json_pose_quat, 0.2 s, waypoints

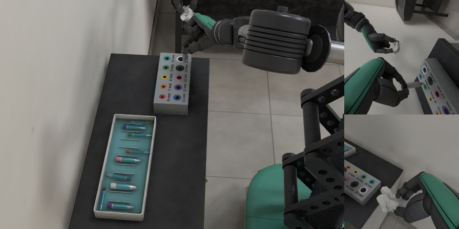R 500 -238 119, -7 37 -93, 98 22 1, 9, tips 13 29 125, 24 54 126, 6 50 127, -10 43 56, -22 42 51. L 474 -68 131, 71 3 -70, -11 99 -6, 1, tips 16 -35 124, 16 -58 125, 6 -45 63, -10 -43 56, -22 -42 51. Base. Camera 385 897 960, 9 -65 -75, -99 -13 0
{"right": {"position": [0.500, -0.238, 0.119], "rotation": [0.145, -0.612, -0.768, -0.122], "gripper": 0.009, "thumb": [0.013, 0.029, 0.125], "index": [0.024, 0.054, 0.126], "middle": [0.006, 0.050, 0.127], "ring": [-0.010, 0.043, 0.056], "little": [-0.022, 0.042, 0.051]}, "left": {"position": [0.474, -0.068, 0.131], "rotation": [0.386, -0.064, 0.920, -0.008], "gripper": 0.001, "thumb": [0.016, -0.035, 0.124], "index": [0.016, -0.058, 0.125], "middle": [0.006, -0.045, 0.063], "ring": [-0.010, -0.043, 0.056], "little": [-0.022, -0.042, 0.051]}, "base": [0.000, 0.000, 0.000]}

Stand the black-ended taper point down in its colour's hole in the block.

{"right": {"gripper": 0.000, "thumb": [0.016, 0.047, 0.120], "index": [0.022, 0.045, 0.123], "middle": [0.005, 0.040, 0.121], "ring": [-0.010, 0.043, 0.055]}, "left": {"position": [0.473, -0.078, 0.117], "rotation": [0.381, -0.042, 0.923, -0.022], "gripper": 0.000, "thumb": [0.018, -0.051, 0.118], "index": [0.018, -0.044, 0.119], "little": [-0.022, -0.042, 0.050]}}
